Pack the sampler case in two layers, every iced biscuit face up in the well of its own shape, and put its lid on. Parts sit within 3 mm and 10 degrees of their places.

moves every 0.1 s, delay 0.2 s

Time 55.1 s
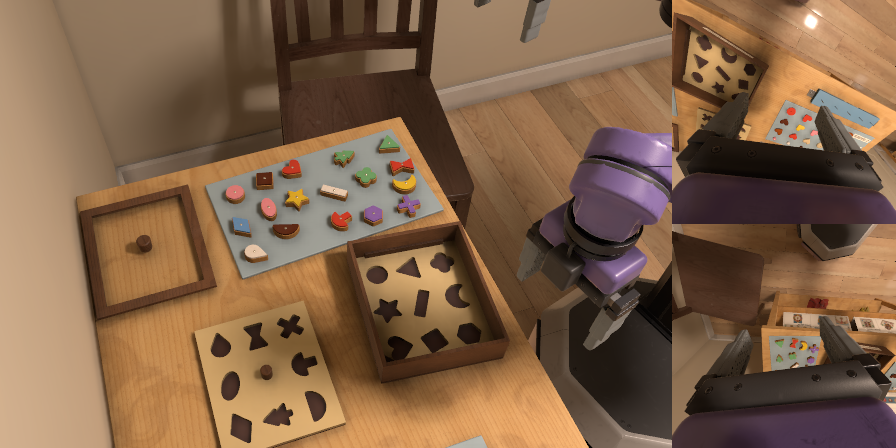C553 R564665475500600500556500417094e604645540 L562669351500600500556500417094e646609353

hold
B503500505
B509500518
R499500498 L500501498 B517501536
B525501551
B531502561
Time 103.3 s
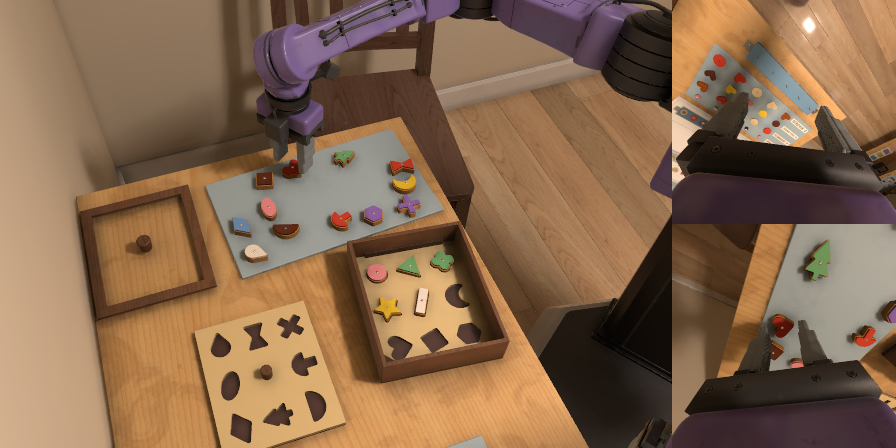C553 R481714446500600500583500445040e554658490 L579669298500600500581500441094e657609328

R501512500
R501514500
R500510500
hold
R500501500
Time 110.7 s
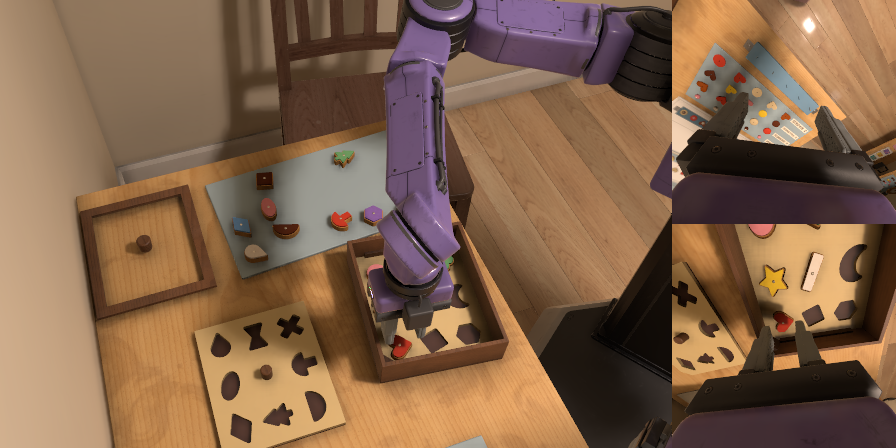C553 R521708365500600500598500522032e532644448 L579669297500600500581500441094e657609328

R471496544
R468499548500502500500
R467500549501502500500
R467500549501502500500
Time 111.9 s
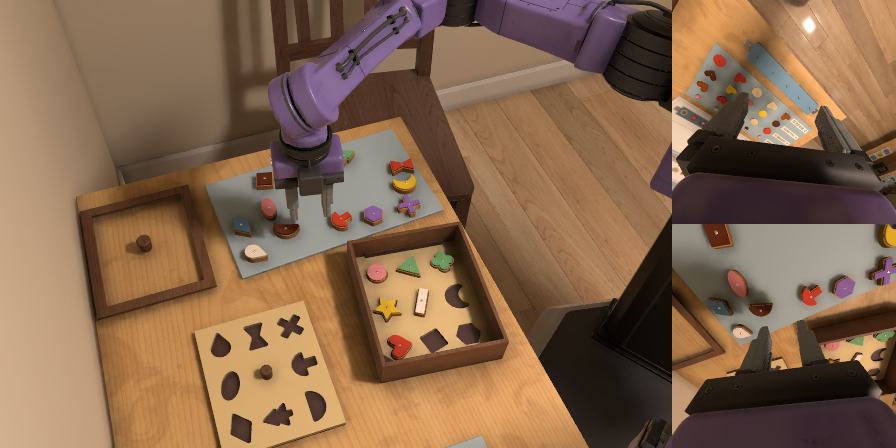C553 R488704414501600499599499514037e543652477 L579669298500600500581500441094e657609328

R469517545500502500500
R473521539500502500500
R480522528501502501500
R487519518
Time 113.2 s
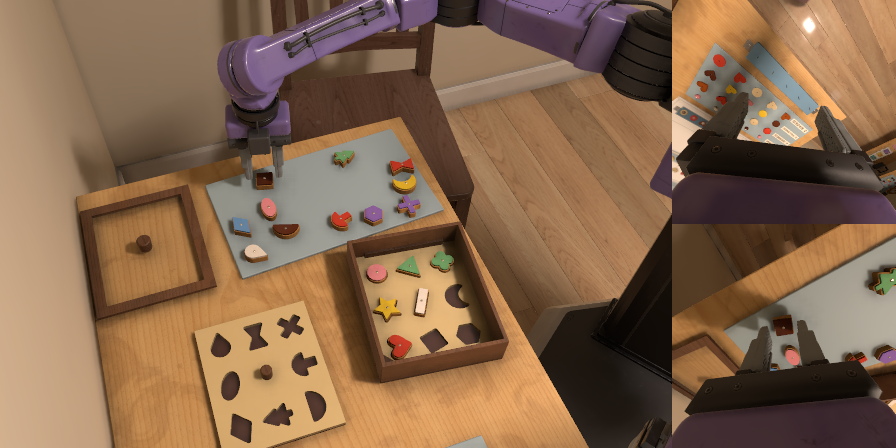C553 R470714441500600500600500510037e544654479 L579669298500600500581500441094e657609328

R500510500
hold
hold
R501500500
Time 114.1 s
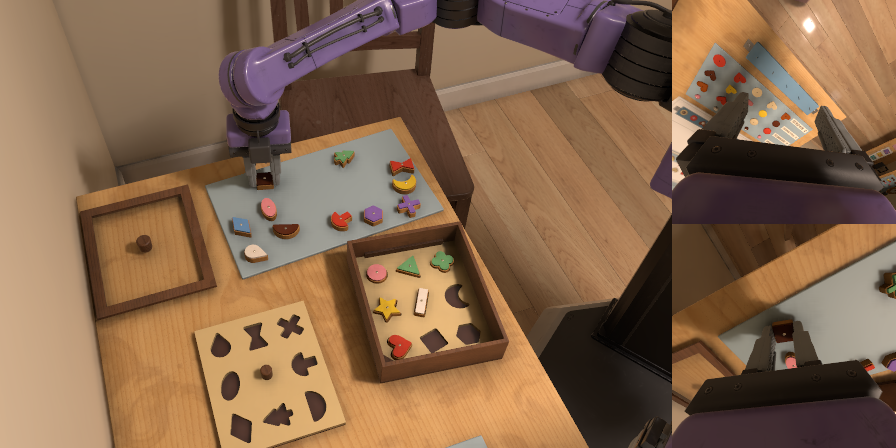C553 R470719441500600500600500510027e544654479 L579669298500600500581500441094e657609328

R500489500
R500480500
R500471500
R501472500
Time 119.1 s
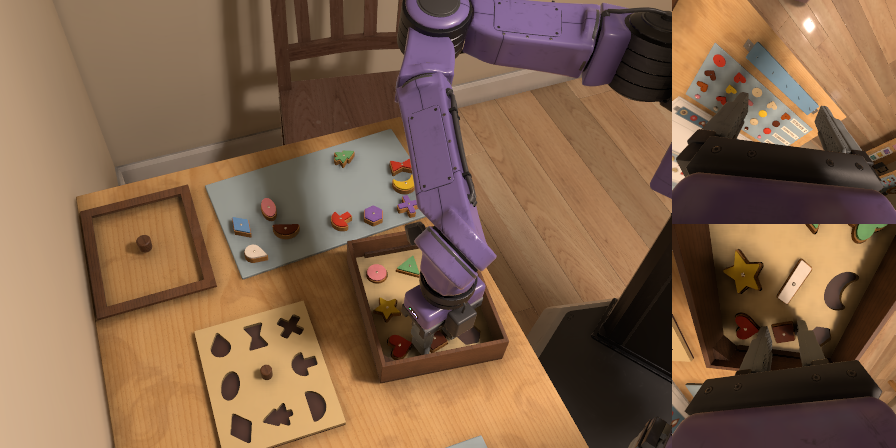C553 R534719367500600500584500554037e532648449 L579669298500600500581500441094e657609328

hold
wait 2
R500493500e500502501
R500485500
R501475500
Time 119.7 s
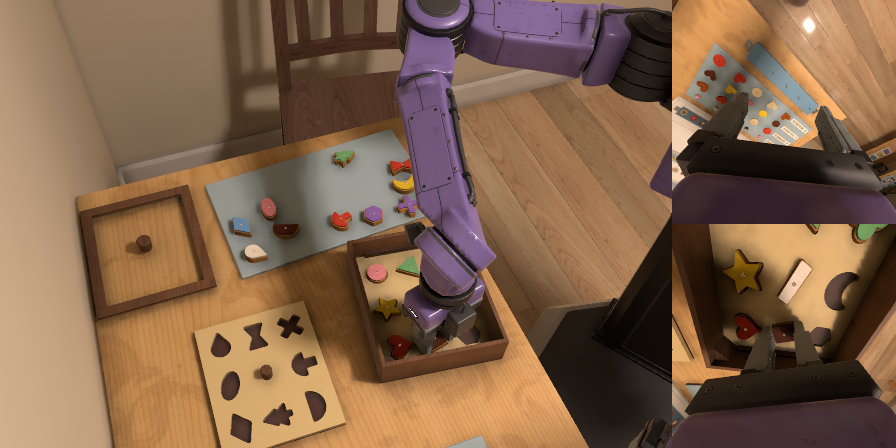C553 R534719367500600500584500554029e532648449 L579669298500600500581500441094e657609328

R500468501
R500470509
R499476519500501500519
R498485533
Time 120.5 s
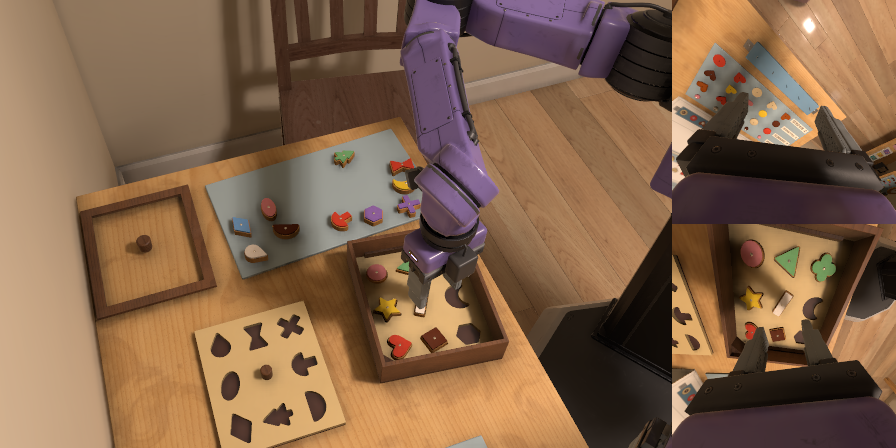C553 R533704380500600499585501553048e536647462 L579669298500600500581500441094e657609328

R496501562
R496501562
R496502562501501499500e545520543
R496506562e548518538
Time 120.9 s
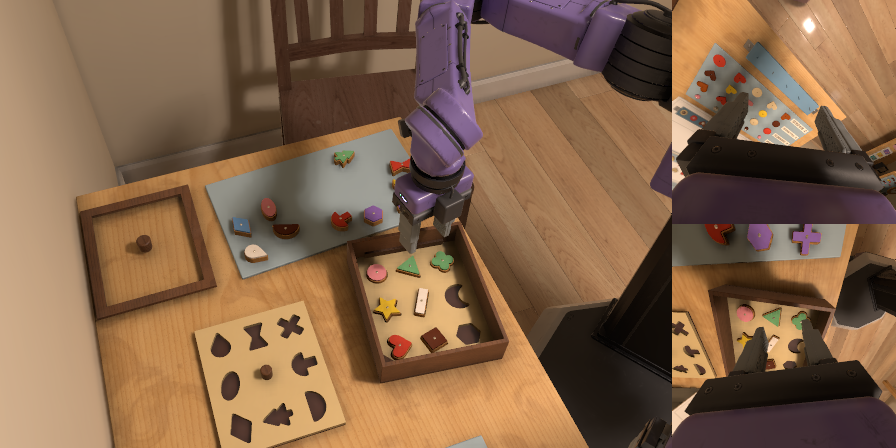C553 R531703402500600499586501552048e547655482 L579669298500600500581500441094e657609328

R495511561501502500500
R496517557
R496521550
R498522537501501500500
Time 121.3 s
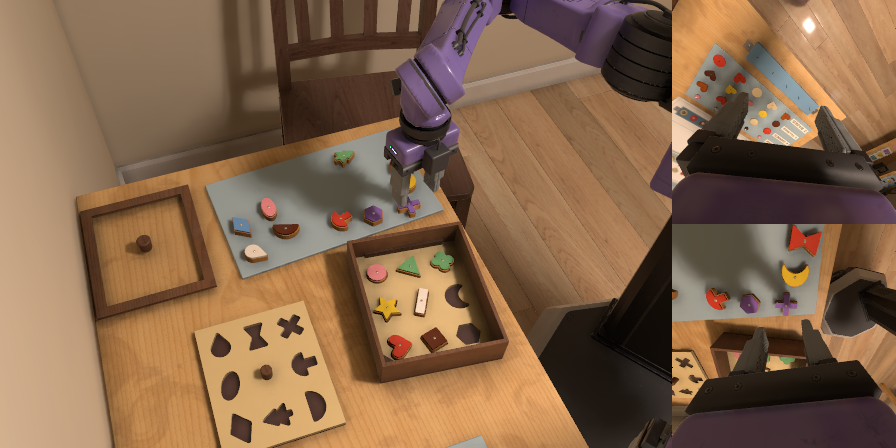C553 R529706425500600499587501550048e565663498 L579669298500600500581500441094e657609328

R499520524
R499513512
R499506505501500500500
hold
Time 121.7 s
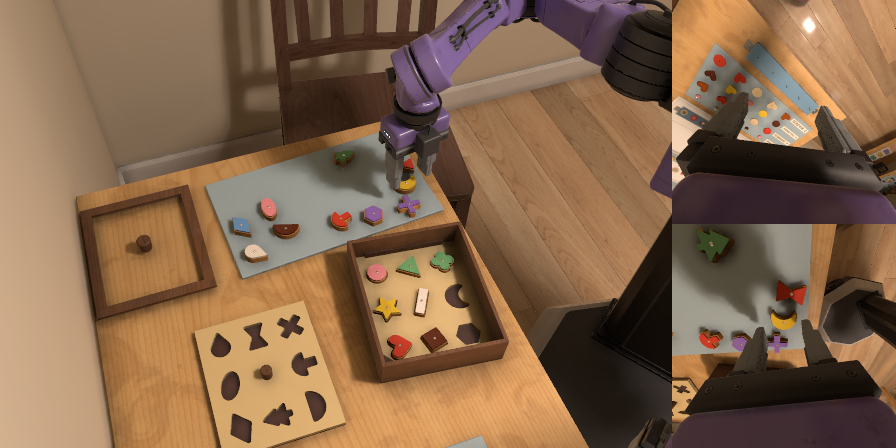C553 R528713438500600499587500549048e579669504 L579669298500600500581500441094e657609328

hold
hold
R500507500
R500513500
R500514500
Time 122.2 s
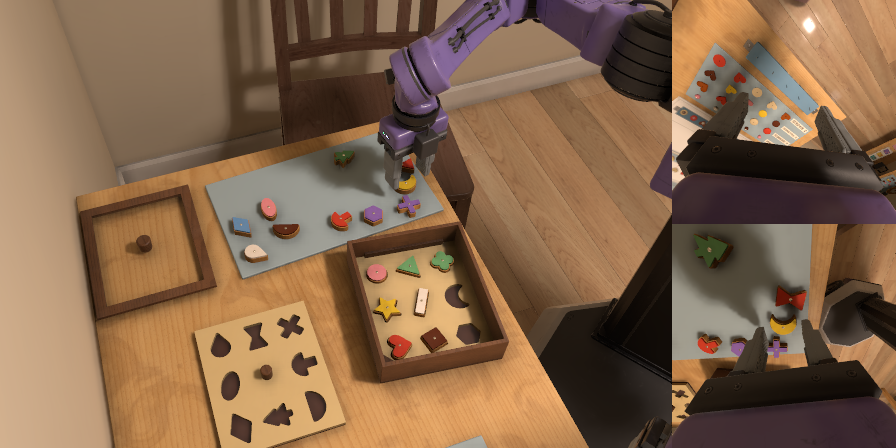C553 R528714438500600500587500549048e580669504 L579669298500600500581500441094e657609328

R500510500
R501505500
R501502500
hold
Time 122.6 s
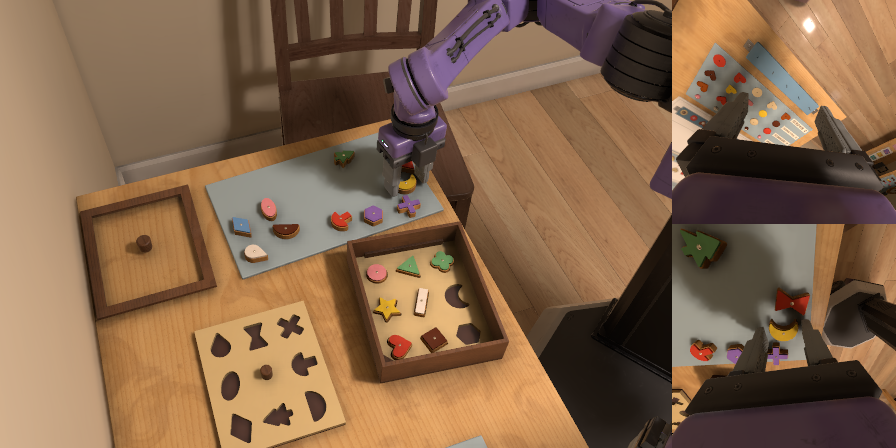C553 R528719438500600500587500549048e580671504 L579669298500600500581500441094e657609328

R500500500500501500486
hold
R500500500500500500500
hold
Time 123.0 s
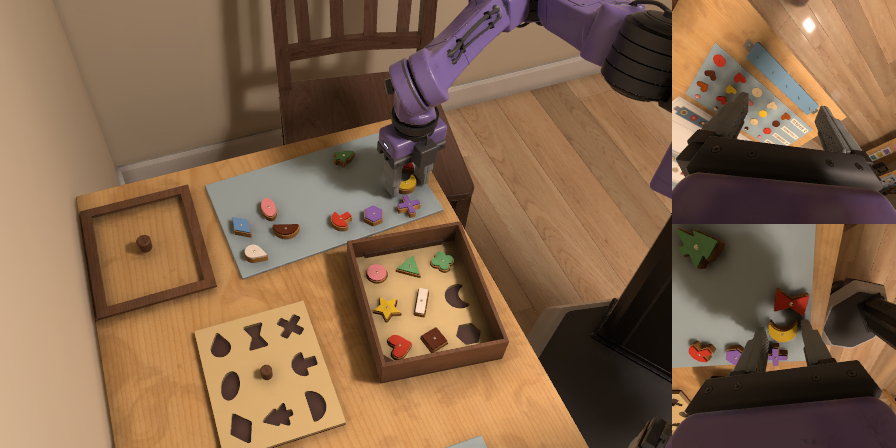C553 R528719438500600500587500549038e581671504 L579669298500600500581500441094e657609328

R500498500
R500492500500500500495e499501499
R500485500
R500475500
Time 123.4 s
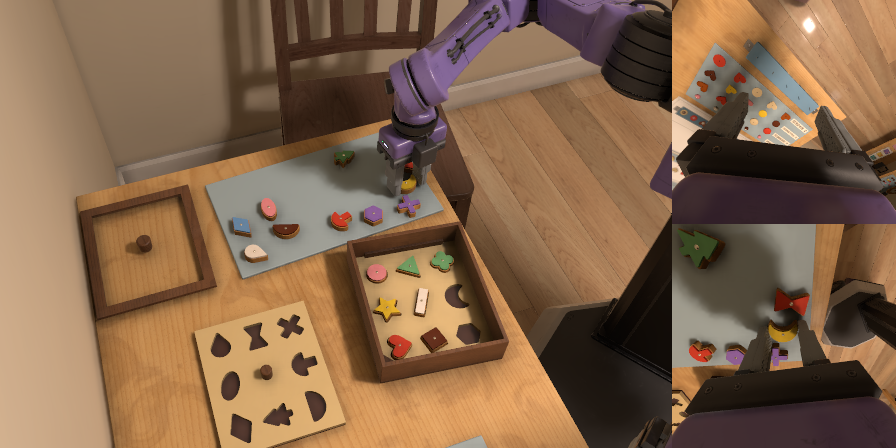C553 R528719438500600500587500549039e581671504 L579669298500600500581500441094e657609328

R501470500
R501477499
hold
hold
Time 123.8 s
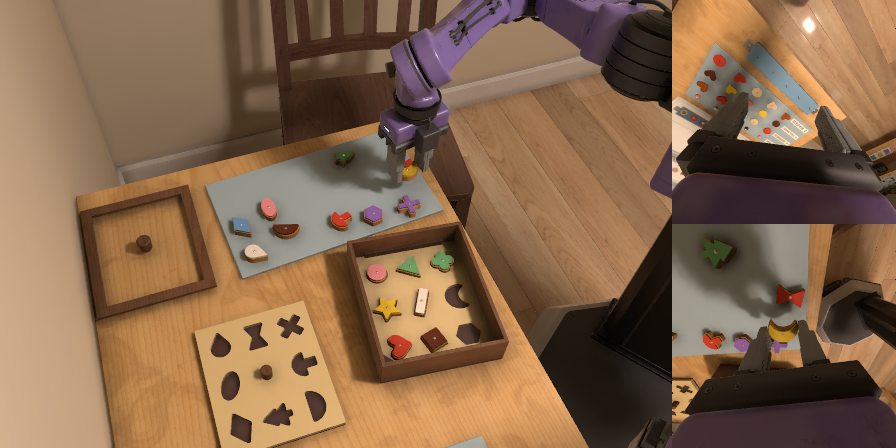C553 R528710439500600500587501549039e580668504 L579669298500600500581500441094e657609328

hold
hold
R502489495500508500500
R504480488500517500500
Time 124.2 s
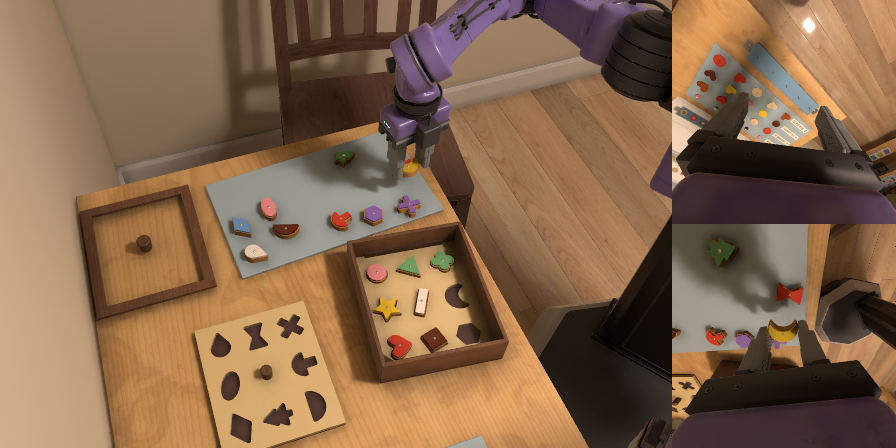C553 R528709438500600500587500549039e579667504 L579669298500600500581500441094e657609328

R506479478500525500500
R508486470500529500500
R509493464500531500500
R510498462500532500500
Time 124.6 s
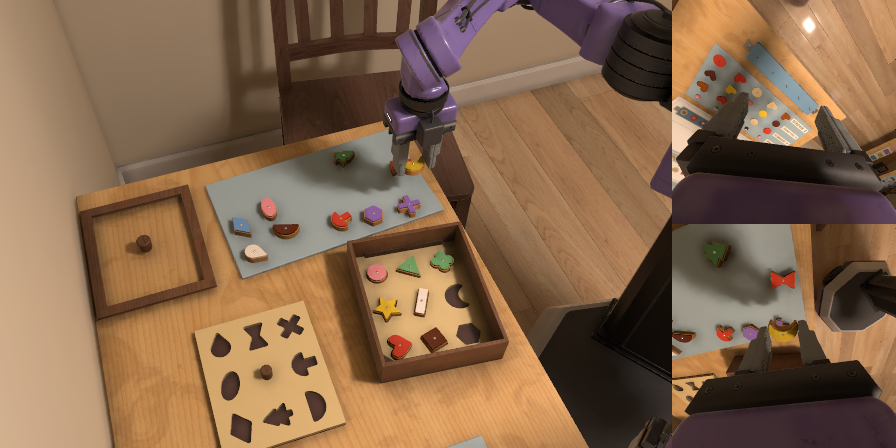C553 R530703433500600500596500528039e575662504 L579669298500600500581500441094e657609328

R511500461499532499500
R511500460499532500500
R511499460499532500500
R511499460500532500500
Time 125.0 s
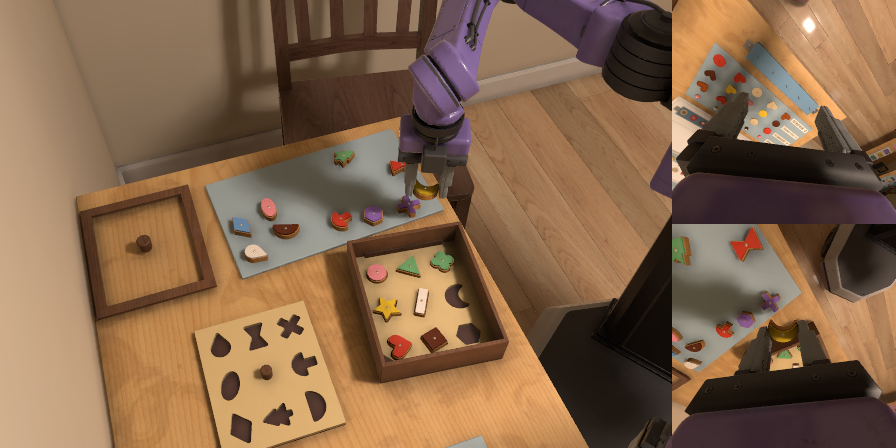C553 R533702419500600500599500487039e564655498 L579669298500600500581500441094e657609328

R511500460500532500500
R511500460499532500500
R511502460499533500500
R511503461499532500500
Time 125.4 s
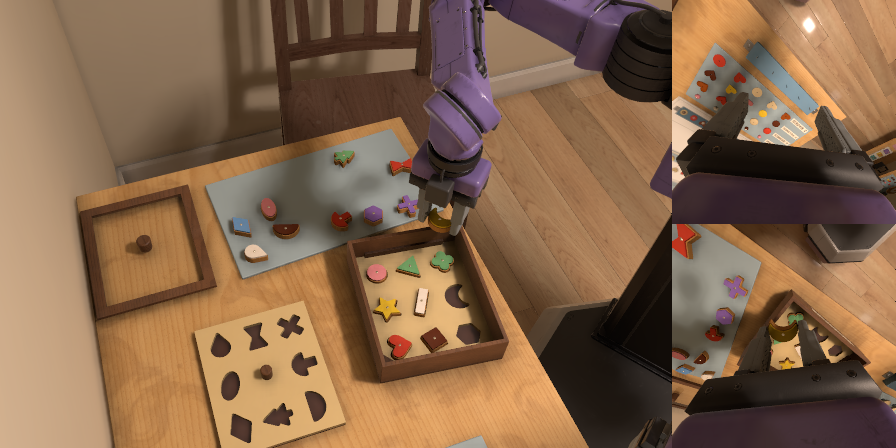C553 R538702404500600501585500448039e551652488 L579669298500600500581500441094e657609328

R510507464500531500500
R508509468499529500500
R506510477499524500500
R504508485499517500500
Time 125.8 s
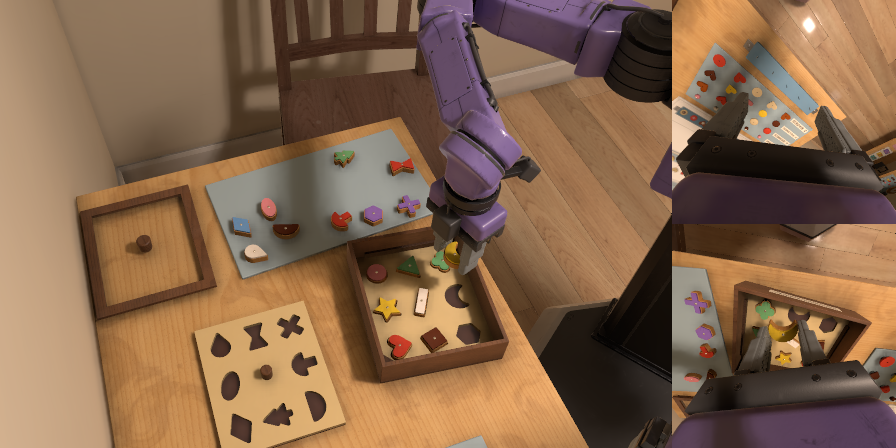C553 R542703390500600501557500418039e541651475 L579669298500600500581500441094e657609328

R502505493500509501500
hold
R500501500500501500500
hold
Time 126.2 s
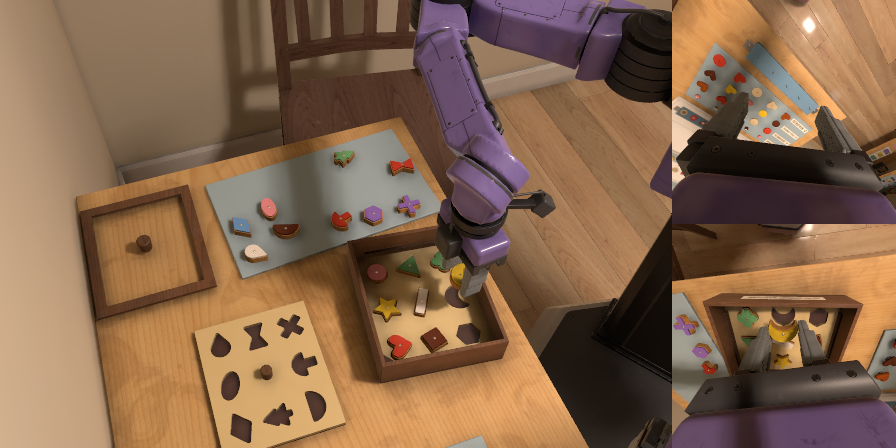C553 R543706384500600500540500408039e538651468 L579669298500600500581500441094e657609328

hold
R500509500
R500518501
R500525501
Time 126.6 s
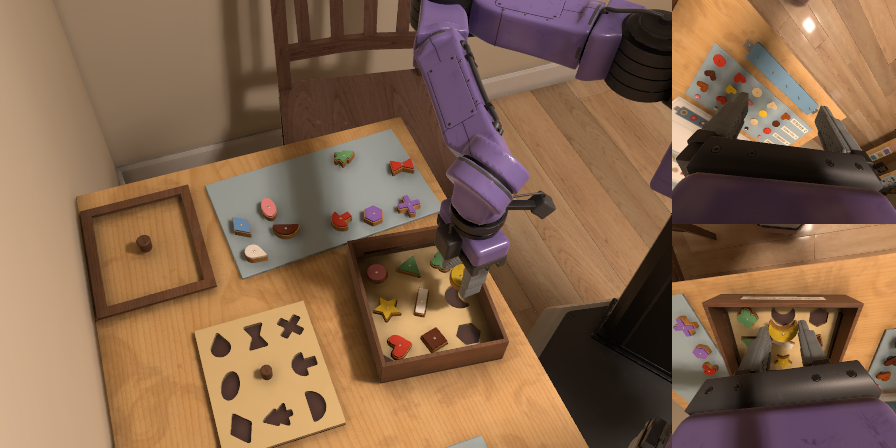C553 R543706384500600500539500408039e538651468 L579669298500600500581500441094e657609328

R500524500
R500519500
R500512500
R500508500
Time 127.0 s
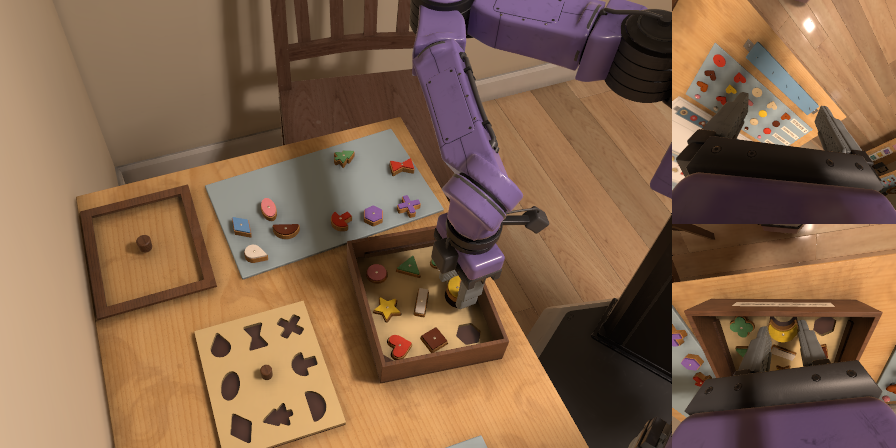C553 R543715384500600500540500408039e538653468 L579669298500600500581500441094e657609328

R501505500
R501504500
R500502500500500500510
R500501500
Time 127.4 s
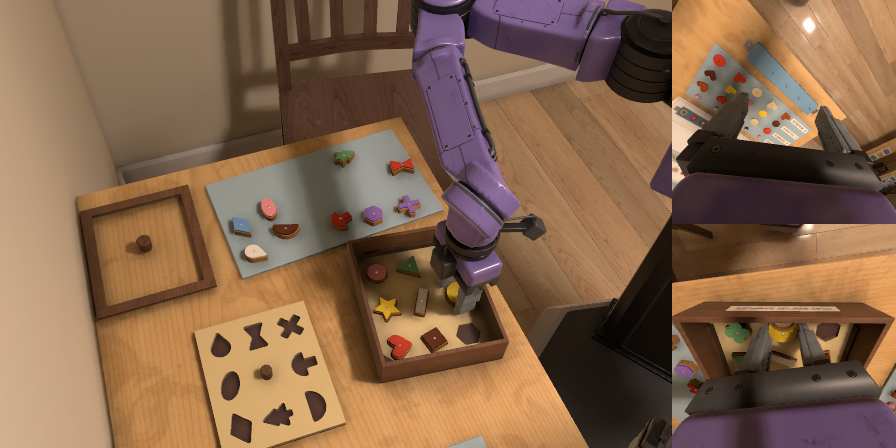C553 R543718384500600500539500408039e538653467 L579669298500600500581500441094e657609328

hold
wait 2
R500500500500500500492
hold
hold
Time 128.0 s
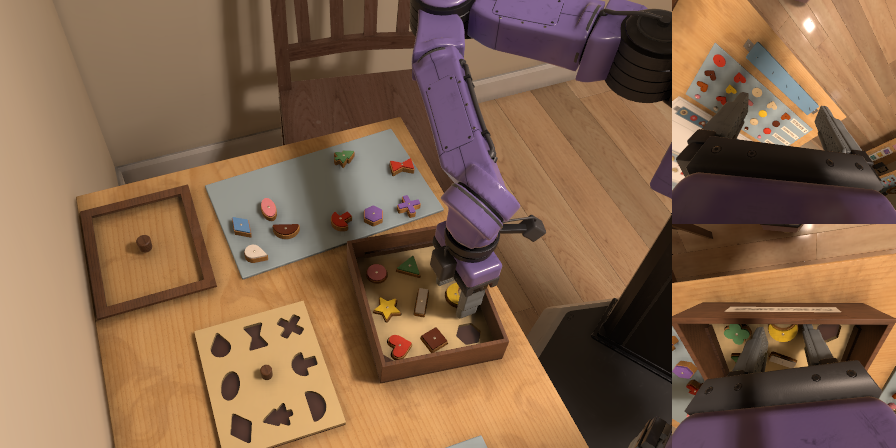C553 R543719384500600500539500408049e538653467 L579669298500600500581500441094e657609328

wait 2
R501492500
R501483500
R500472500
R500466500
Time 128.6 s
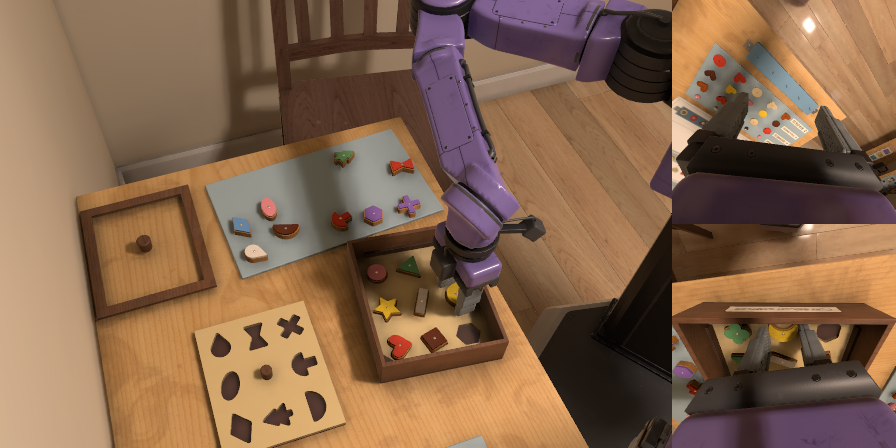C553 R543718384500600500539500408041e538653467 L579669298500600500581500441094e657609328

R500466500
R500470500
R498481502500499500500
R496492506
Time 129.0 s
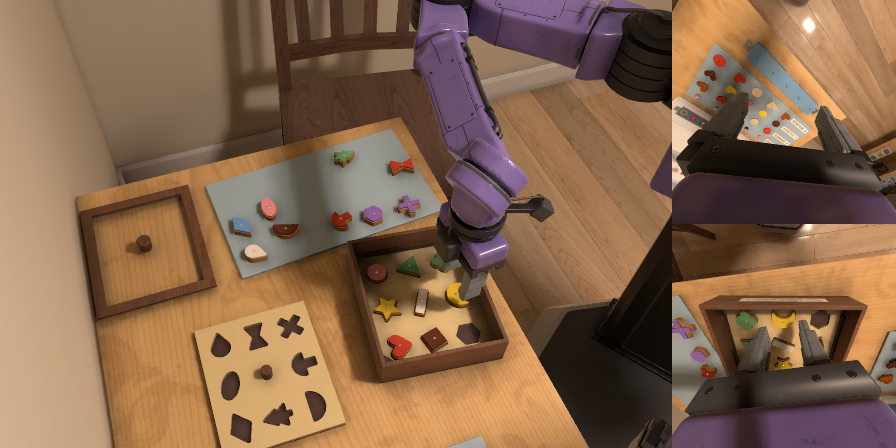C553 R543707384500600500539500408041e538651468 L579669298500600500581500441094e657609328

R490499513500498500500
R484500521500498500500
R477500531500497500500
R472500538
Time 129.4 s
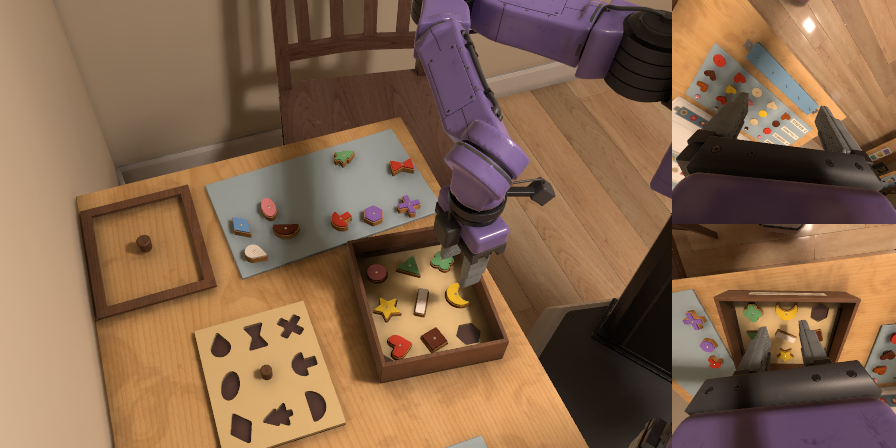C553 R541702386500600500541500409041e539651470 L579669297500600500581500441094e657609328

R469500542501498500500
R468501543501498500500
R468507543500497500500e523501527
R468513542500497500500
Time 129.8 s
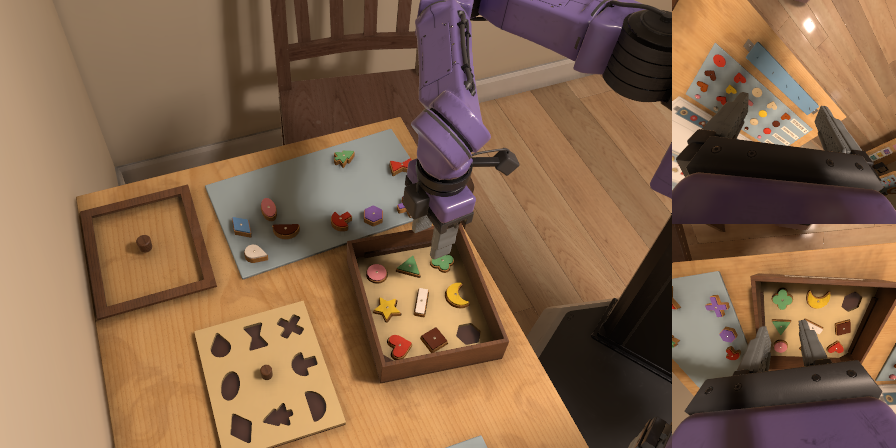C553 R531702399500600499543500410041e546652482 L579669298500600500581500441094e657609328

R471520539
R475523534501498501500
R482524526
R488521517
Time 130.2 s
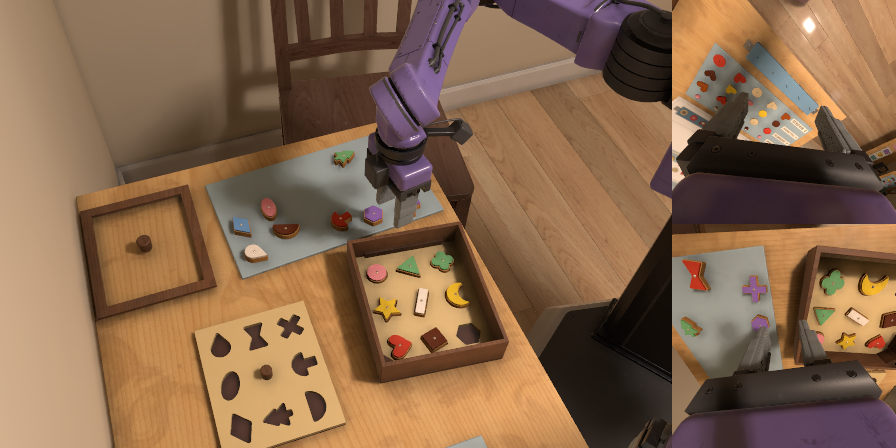C553 R520706415501600499547499411041e555653491 L579669298500600500581500441094e657609328

R494513508500499500500
R498506502
hold
hold
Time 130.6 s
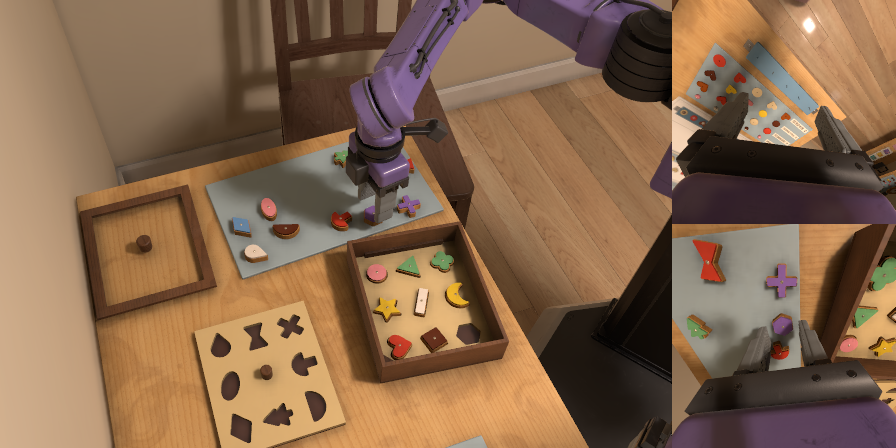C553 R514714422500600500548500412041e558654494 L579669298500600500581500441094e657609328

R500499500
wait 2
R500507500
R500513500
R500514500
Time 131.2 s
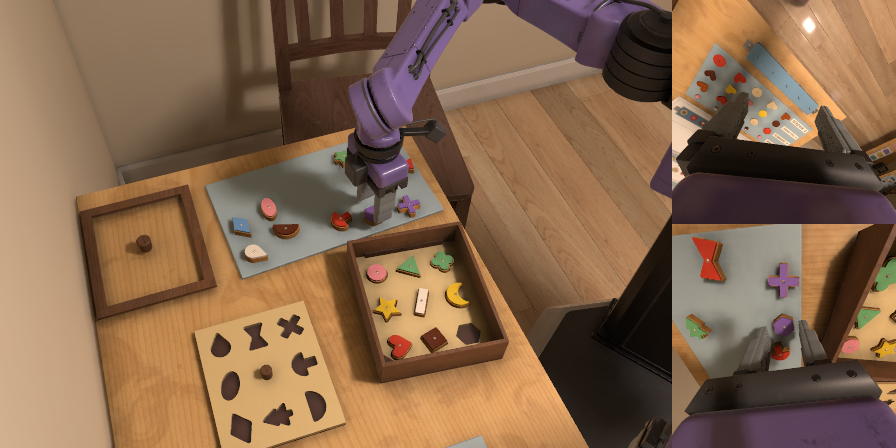C553 R514714422500600500548500413041e558654494 L579669298500600500581500441094e657609328

R500510500
R501505500
hold
hold
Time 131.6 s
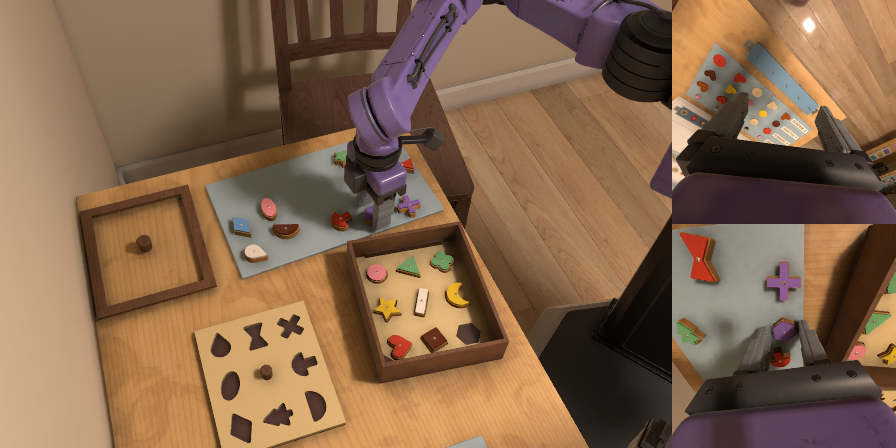C553 R514719423500600500548500412041e558654494 L579669298500600500581500441094e657609328

R500500500500501500484
hold
hold
hold
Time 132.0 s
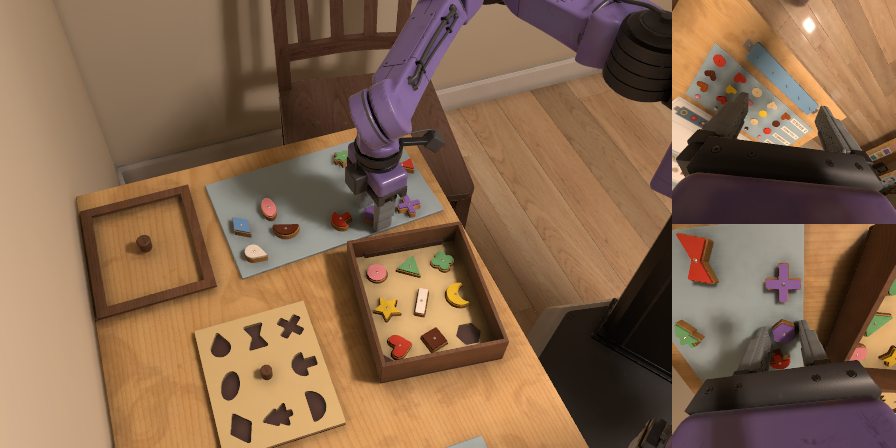C553 R514719422500600500548500412037e558654494 L579669298500600500581500441094e657609328

R500499500
R500493500
R500484500
R500474499
R500470500
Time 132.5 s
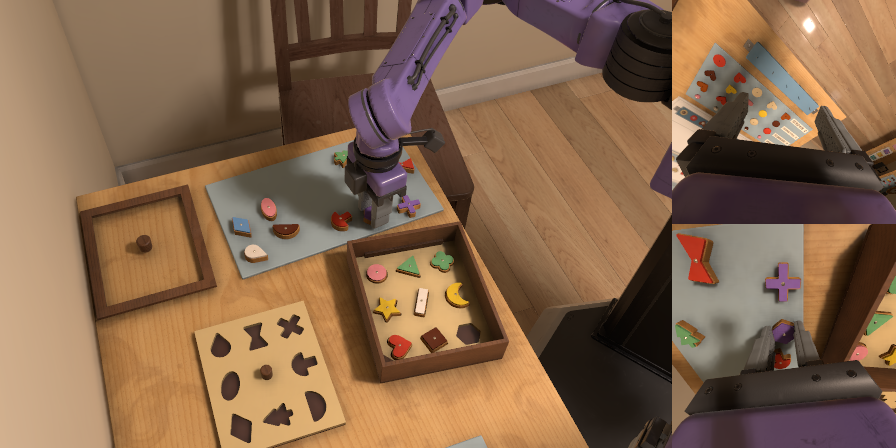C553 R514719423500600500548500412030e558654494 L579669298500600500581500441094e657609328

R500478500
R500489500
hold
R500500500
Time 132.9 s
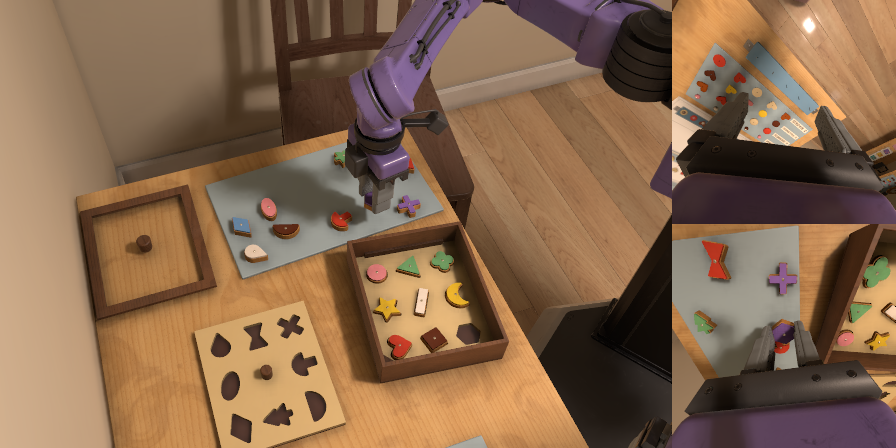C553 R514709422500600500548500412030e558654494 L579669298500600500581500441094e657609328

hold
R502498499
R505489492500501500500
R510481483500503500500
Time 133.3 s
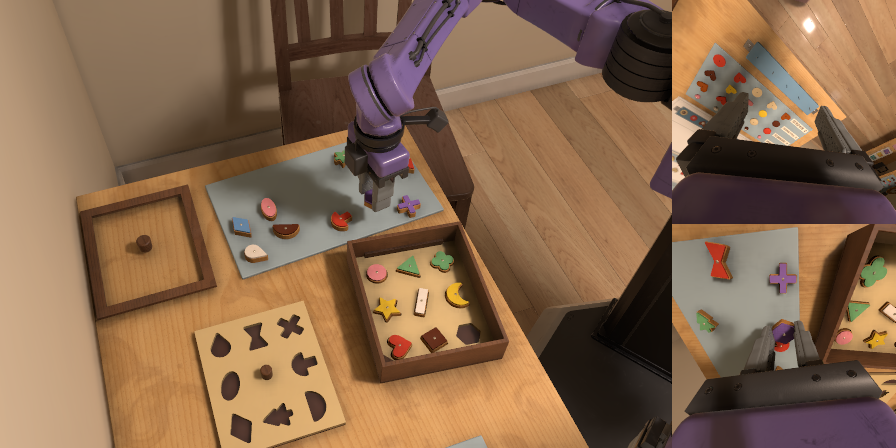C553 R514708422500600500548500412030e558653494 L579669298500600500581500441094e657609328

R518481471500505500500
R524486460500507500500
R529493452500507500500
R531497448500507500500
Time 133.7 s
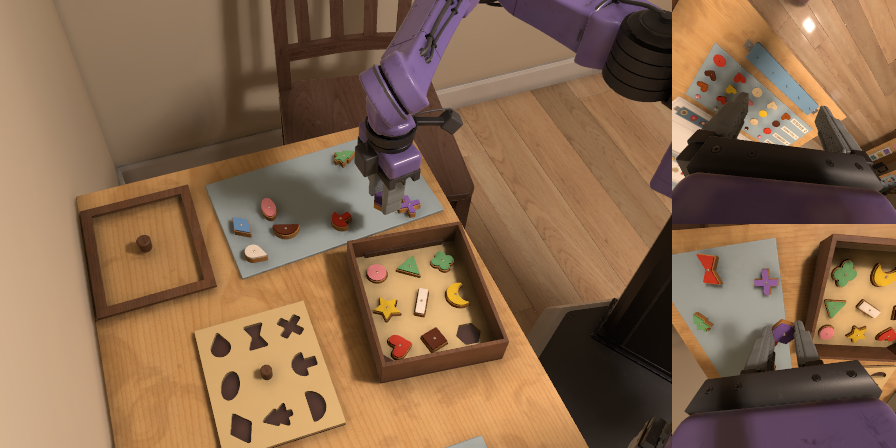C553 R519703415500600500544500410030e555653492 L579669298500600500581500441094e657609328

R533500446500507500500
R533500446499507500500
R533502446499507500500
R532504447499507500500
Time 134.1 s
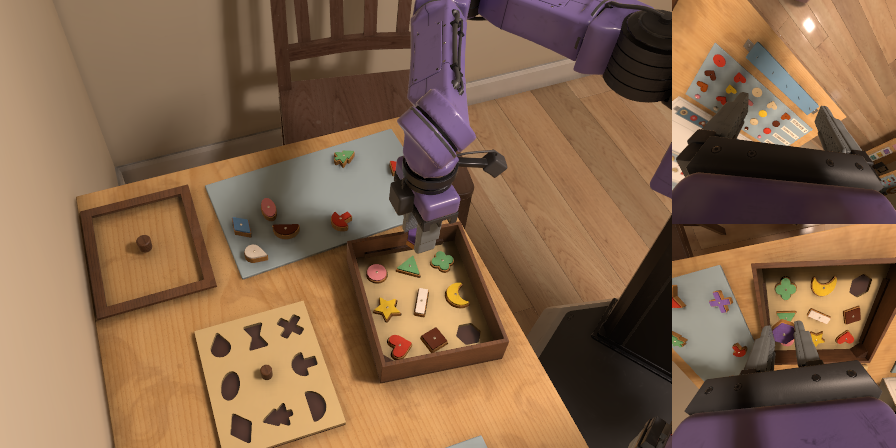C553 R530702396500600501535501406030e545651480 L579669298500600500581500441094e657609328

R530507451499507500500
R526509457499507500500
R519509468499505500500
R512508479499504500500
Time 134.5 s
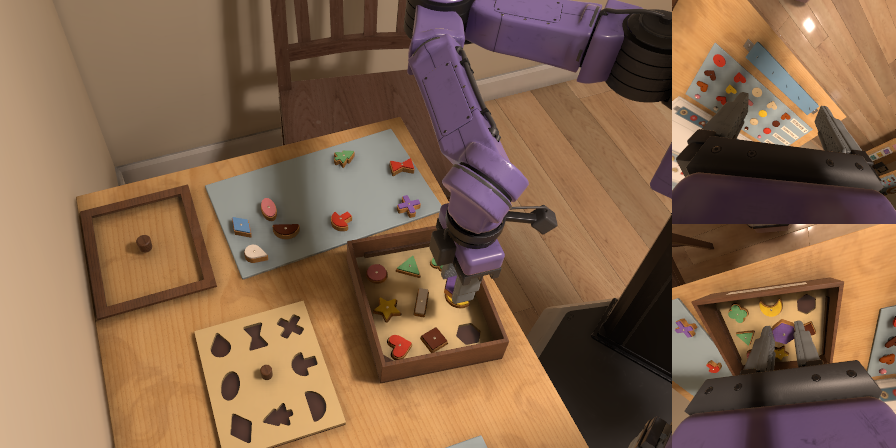C553 R542703377499600501526501403030e535651462 L579669297500600500581500441094e657609328

R506505490
hold
hold
R499500500
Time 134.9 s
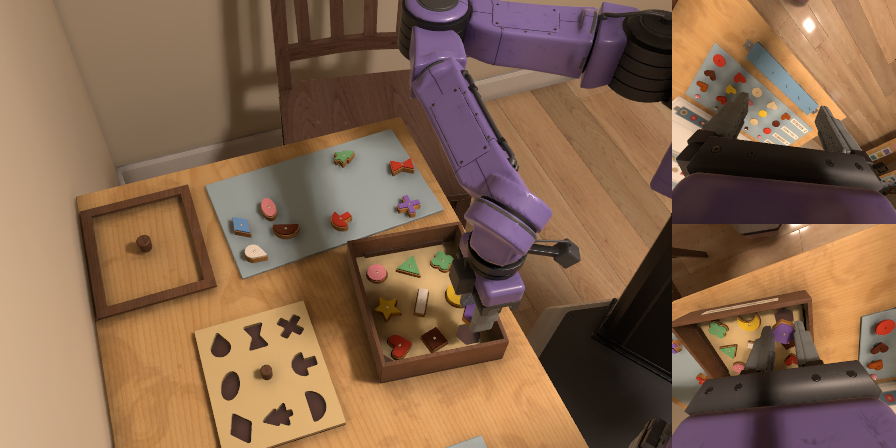C553 R546706369500600500522500402030e533650452 L579669298500600500581500441094e657609328

hold
R500502500
R500510500e499506499
R500518500e501508500
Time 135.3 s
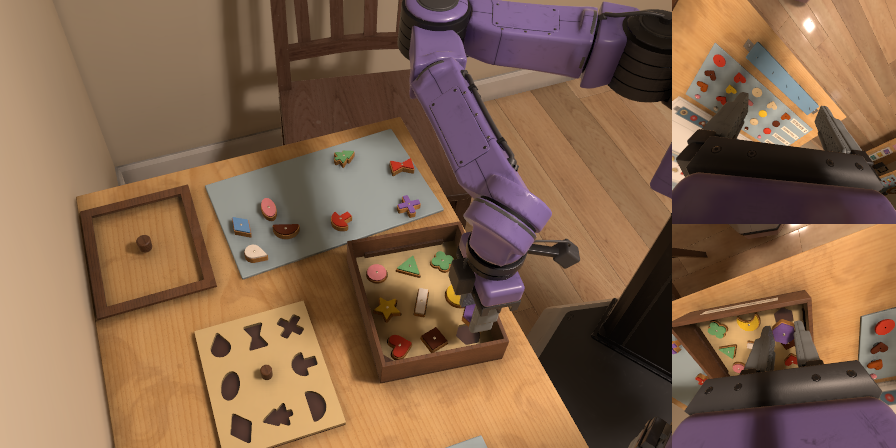C553 R546706369500600500522500402030e533650452 L579669298500600500581500441094e657609328

R500524500e500508501
R500523500e500506501
R500519500e500505501
R500513500e500504501
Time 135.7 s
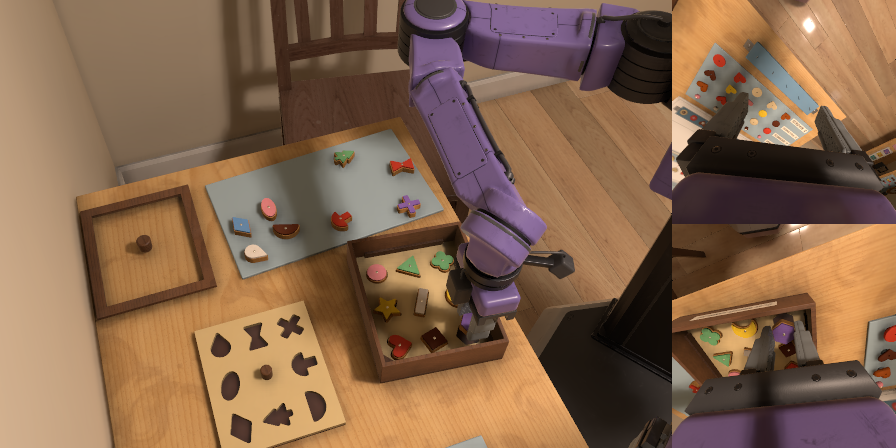C553 R546713369500600500522500402030e533653452 L579669298500600500581500441094e657609328

R500508500e500502501
R501505500e500502501
R500503500
R500502500500500500510
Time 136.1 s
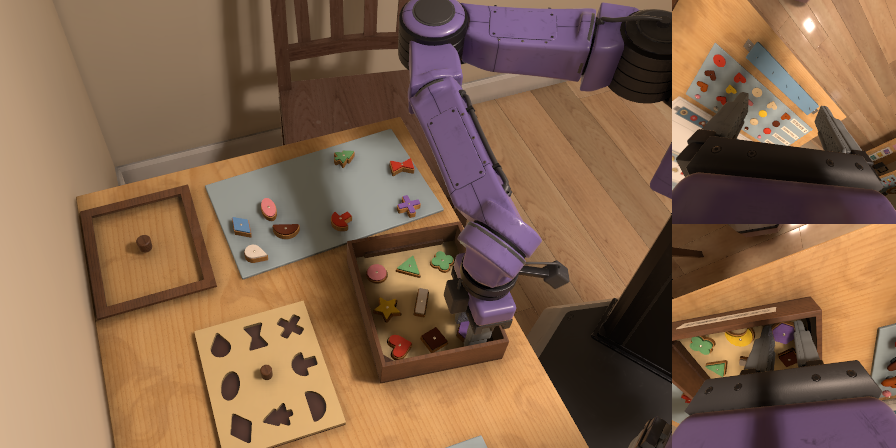C553 R546718369500600500522500402030e533654452 L579669298500600500581500441094e657609328

hold
hold
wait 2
R500500500500500500492
hold
